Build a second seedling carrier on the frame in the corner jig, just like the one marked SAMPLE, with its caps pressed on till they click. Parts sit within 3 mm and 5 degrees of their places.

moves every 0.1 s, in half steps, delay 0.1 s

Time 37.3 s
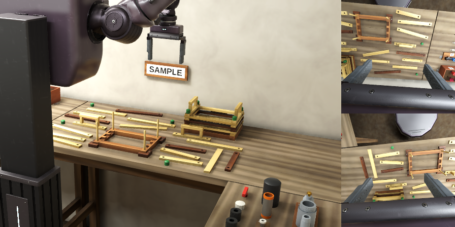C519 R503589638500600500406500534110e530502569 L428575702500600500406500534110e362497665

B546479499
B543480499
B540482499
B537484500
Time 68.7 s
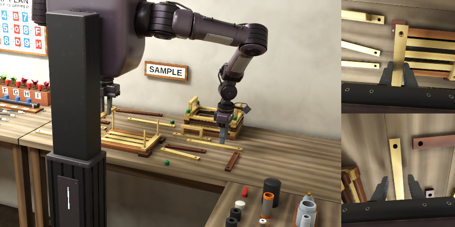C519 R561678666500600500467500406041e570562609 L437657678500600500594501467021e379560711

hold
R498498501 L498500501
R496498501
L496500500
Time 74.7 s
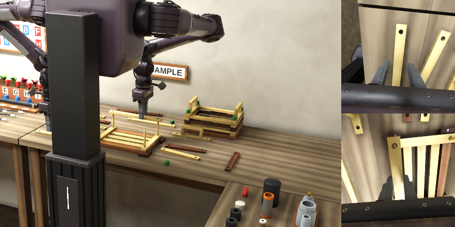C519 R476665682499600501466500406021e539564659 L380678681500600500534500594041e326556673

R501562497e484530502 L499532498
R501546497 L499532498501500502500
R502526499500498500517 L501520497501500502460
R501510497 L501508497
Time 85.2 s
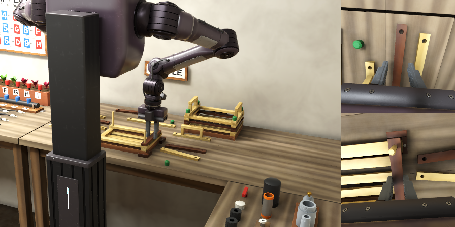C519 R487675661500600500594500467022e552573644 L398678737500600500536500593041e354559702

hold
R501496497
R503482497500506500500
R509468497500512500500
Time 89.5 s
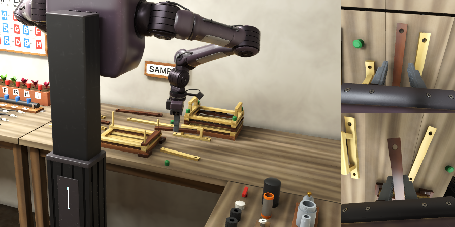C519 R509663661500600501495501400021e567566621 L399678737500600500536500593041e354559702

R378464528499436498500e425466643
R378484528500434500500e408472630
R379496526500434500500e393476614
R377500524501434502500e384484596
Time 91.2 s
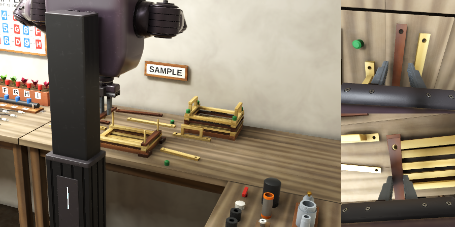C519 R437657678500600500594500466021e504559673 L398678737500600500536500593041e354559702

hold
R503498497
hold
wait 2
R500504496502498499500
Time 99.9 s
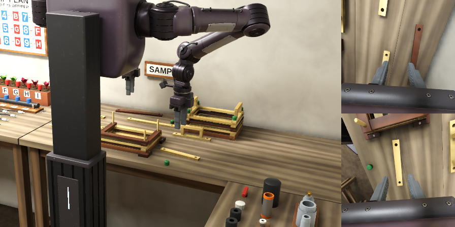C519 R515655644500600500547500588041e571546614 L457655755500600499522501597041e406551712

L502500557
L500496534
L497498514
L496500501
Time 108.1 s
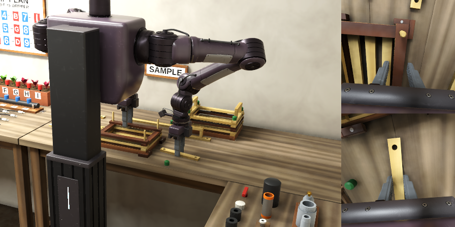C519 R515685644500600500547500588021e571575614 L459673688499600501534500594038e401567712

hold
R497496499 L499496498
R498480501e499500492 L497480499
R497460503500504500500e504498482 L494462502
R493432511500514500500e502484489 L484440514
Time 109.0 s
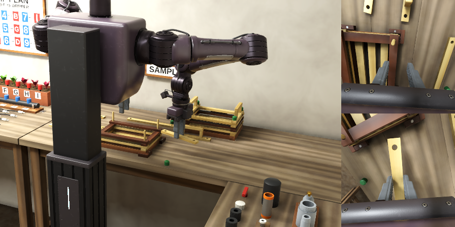C519 R513663651500600501569500572021e570568616 L451658698499600501534499594038e383557711

R456464548498570501500e472460579 L410498597e408492481
R448484538500570500500e469476578 L410500597
R441494524502572499500e463482578 L410502597500502500500
R438498510502572499500e461482572 L410516597
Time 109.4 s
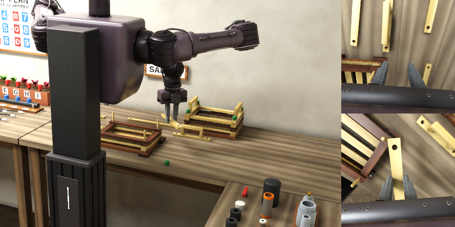C519 R503656661500600500596500527021e563561633 L431658720500600500534500594041e364556706

R439500501500568500500e460492564 L410536597
R445500495501560502500 L416566591e480548499
R457500493501548502500 L427584580
R472504493500532500500 L448574556
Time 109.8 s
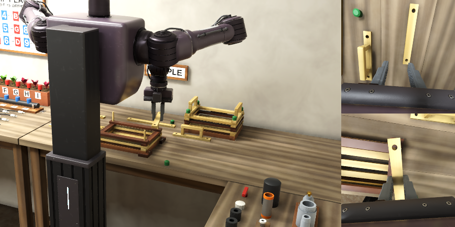C519 R491656661500600500599500483021e557560643 L414666739500600500535500594041e359562705

R485510493500518500500 L472546534
R495506493500508500500 L488522513
hold
L503498497502500499500
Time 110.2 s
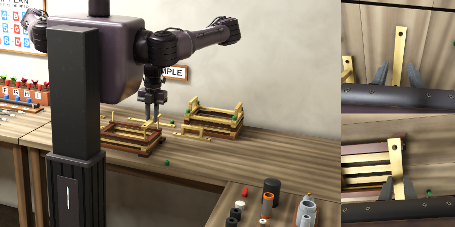C519 R487657661500600500594500467021e554562647 L405678748500600500535500594041e360568706

hold
R499500498
hold
L503498497
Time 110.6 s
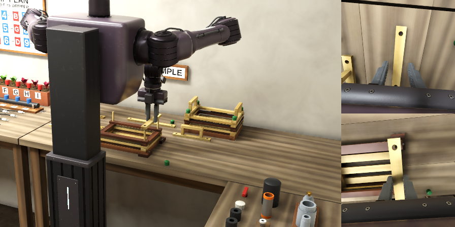C519 R487657661500600500594500467021e553562648 L406678748500600500535500594041e360568706

L505496496
hold
hold
hold
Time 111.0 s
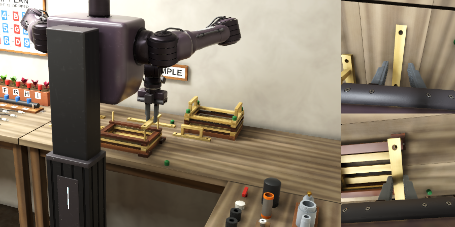C519 R487657661500600500594500467021e553562648 L406678748500600500535500594041e360568706

R501504497502502499500
R503510497
R503512497
R503516497501500502500 L501502497
R501532497 L501516497
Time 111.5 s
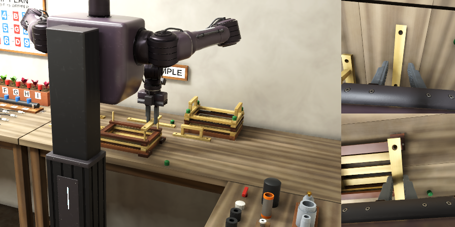C519 R487660660500600501594500466021e554564648 L406678748500600500535500594041e360568706

R499546498 L499530498
R501544497 L499530498
R500532500500500500517 L499522498500500500460
R501516497 L499510496
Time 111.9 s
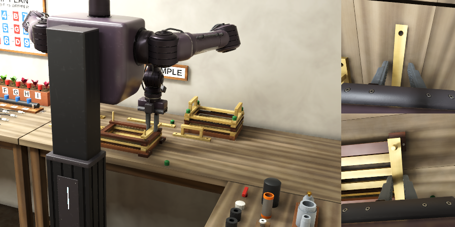C519 R487669661500600500594500466021e553570649 L406684748500600500535500594041e362571707

hold
hold
hold
hold
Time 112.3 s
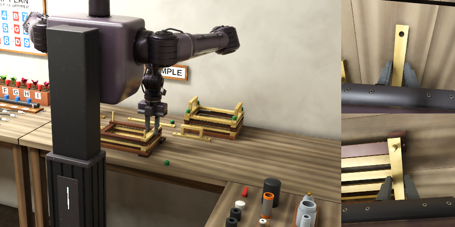C519 R487670660500600500594500466038e553571649 L406685748500600500535500594021e362571707

R500496500 L501496497
R500480504500504500500 L502480495
R500462513500510500500 L505458490500504500500
R504442539502528499500e499458498 L514430469500518500500
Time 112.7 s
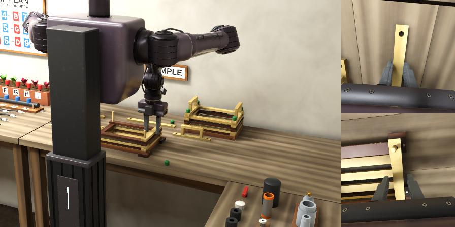C519 R487668661500600500594500465038e553569649 L406684748500600500535500594021e361571706

R506430568500546500503e487434505 L524408444500532500500
R507448593500564500500e478452515 L536400418500548500500
R506478609500578500500e470472524 L544408396498562501500
R509494616500584500500e459486534 L551436385499572503500
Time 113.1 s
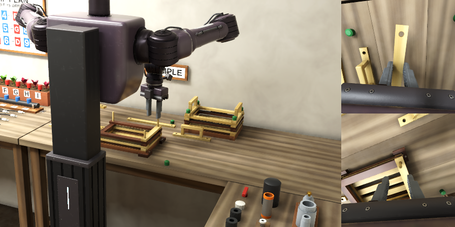C519 R488656679500600501572500430041e549558652 L413663734501600501561499579021e353559701

R510502618500584500500e457506539 L553464384499576503500
R510528618500584500500e453532545 L553484384498578501500
R510554614502582499500e445554548 L552496382498576501500
R508578608502576499500e441566548 L552500382500576500500
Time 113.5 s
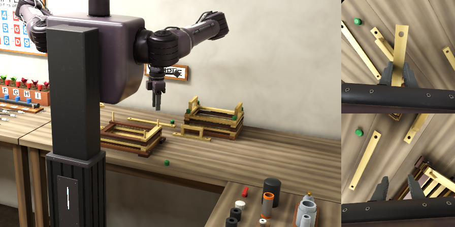C519 R490659706500600499514499401041e538563661 L424656708499600501595500532021e359555704

R508590595503568501500e433574544 L552500382500574500500
R506576568502548499500 L548498393498564501500
R505550541502528499500 L539500411498552501500
R502526516504514499500 L528504436499536498500
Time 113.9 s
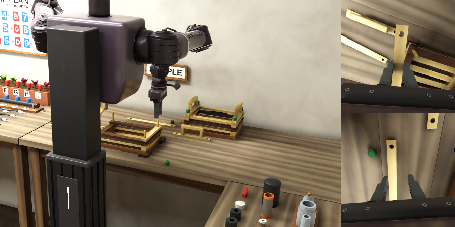C519 R491676725500600499470499405041e526576668 L435656685499600501598501480021e377553709

L516508462499520498500
R501500497 L506506483
hold
hold
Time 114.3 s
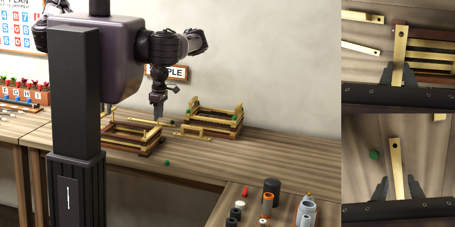C519 R492678726500600501466501406041e525577668 L438657678500600500594500467021e382554710

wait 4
R501498497
hold
hold
R500498496 L501504497
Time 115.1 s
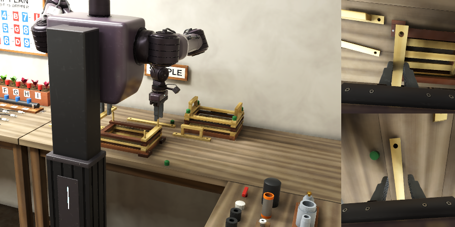C519 R492678726500600501466501406041e525577668 L438657678500600500594500467021e382554710

L501510497498502501500
R501498497 L501512497
R501502497 L499516498
R499516498498500501500 L499532498
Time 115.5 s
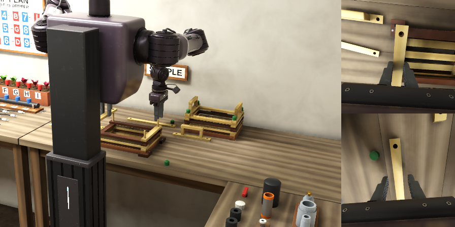C519 R492678726500600501466501406041e526577668 L438660678500600499594500466021e382556711

R499530496 L501546497
R500530496 L502542499
R501522497500500500460 L502530499502500499517
L500516496
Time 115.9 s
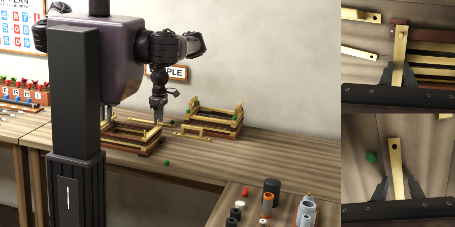C519 R492684726500600500466500406041e523581668 L438669678500600499594500466021e385563712

hold
R501498497
hold
hold
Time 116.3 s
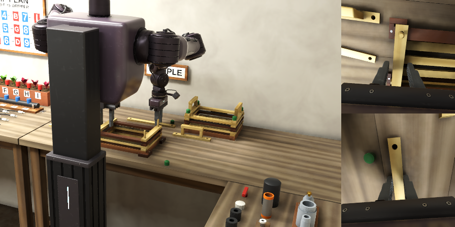C519 R492685726500600500466500406021e523581668 L438670678500600500594500466038e385563712

R501496497 L500496500500498500500
R500480496 L493482503500494500500
R498458490 L481466505500486500500
R491430469 L455466517500464500503
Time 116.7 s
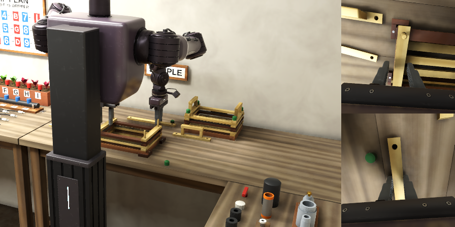C519 R492681726500600500466500406021e525578668 L436666679500600500596500471038e381561711

R481408443 L427476527501444502500
R472396419e550428475 L407486537500428500500e369496453
R465398400500500500500e539408473 L395496544500416500500
R463418388e530420472 L389504546500410500500
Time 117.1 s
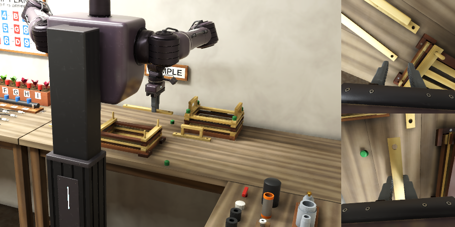C519 R487662713500600501466501406021e534568664 L420663686500600500599500516041e361559705

R464444385e521440475 L393514544500412500500
R467470393e511456483 L401540543501418502500e405560405
R472492408e505480492 L408566539501426502500e434562420
R483506436e502500499 L429564527501446502500e465534451
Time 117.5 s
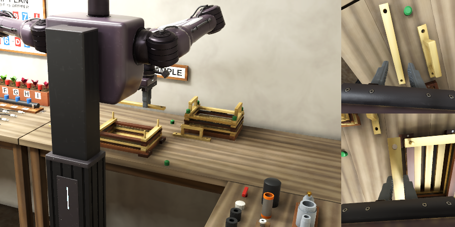C519 R479651689500600501466501406021e539553658 L396670696501600499568500573041e332568684

R490510463 L458544518503468501500e489514476
R496508482 L482522509503484501500e500504496
Le501500502
hold
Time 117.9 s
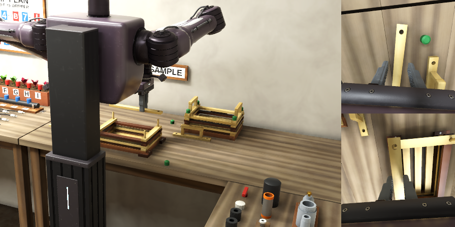C519 R477653682500600500466500406021e540554658 L388678700500600500550500587041e327573676

L501498497
R501502497
R501520497
R501536497
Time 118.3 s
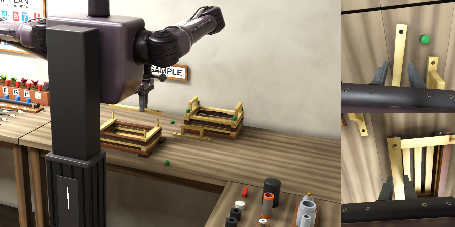C519 R476655682500600500466500406021e539555659 L388678700500600500550500586041e327573676

R501532497
R501522497
R501526497
R501534497
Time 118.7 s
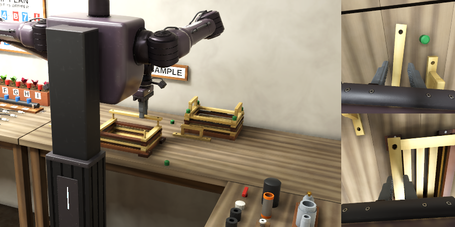C519 R477662682500600500466500406021e538559660 L388678700500600500550500586041e327573676

R501532497
R501522497501498502517
R501512497
R501502497502500499500
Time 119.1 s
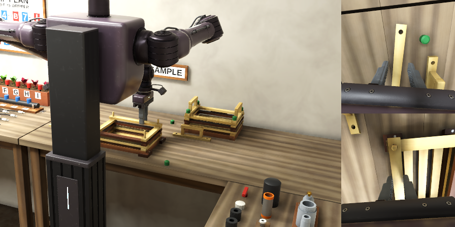C519 R477668682499600500467500406021e538563661 L388678700500600500550500586041e327573676

hold
hold
R501498497
R503496497
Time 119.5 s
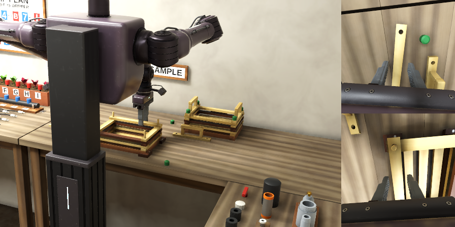C519 R477668682500600501467501406038e538563661 L388678700500600500550500586041e327573676

R508480499
R520462501500500500496e516472486
R550452503e538460465
R583452505e556462445
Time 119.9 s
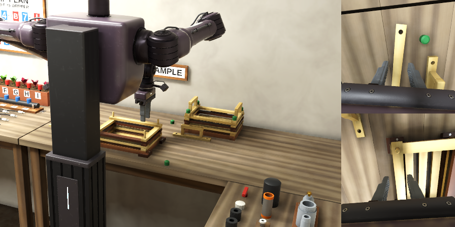C519 R480662683500600501467501406038e540560659 L388678700500600500550500586041e327573676

R606468510e567474433
R620488513498498501500
R624500513
R622504512500498500500
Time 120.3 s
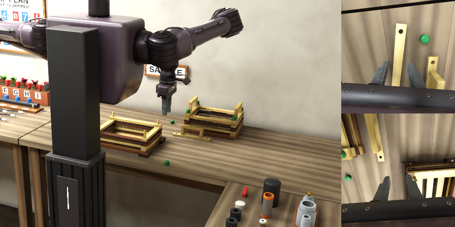C519 R508657686499600500468500405034e557554641 L388678700500600500551500586041e327573676

R617524512e533506451
R606544510501498497500e521516471
R577548507e517536483
R548542503e511540494
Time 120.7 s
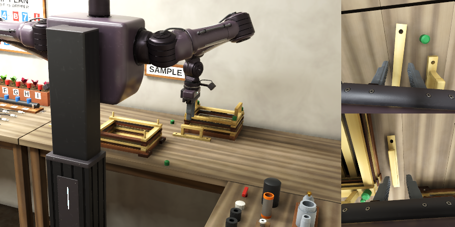C519 R530665688500600500469500405034e563559632 L388678700500600500550500586041e327573676

R524524502500500500500
hold
hold
hold
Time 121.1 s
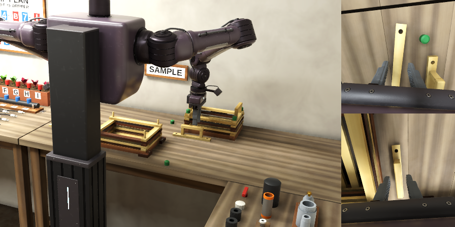C519 R533668689500600500469500405034e564561632 L388678700500600500551500586041e327573676

hold
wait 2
R500500500
hold
hold
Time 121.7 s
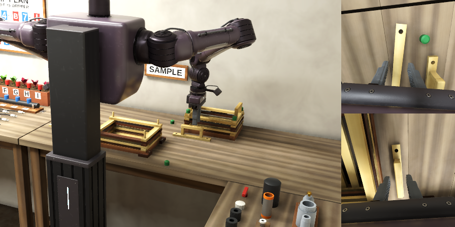C519 R533668689500600500469500405034e564561632 L388678700500600500550500586041e327573676

hold
L499516498
L499534498e511510517
L499532498
L499520498501500502460
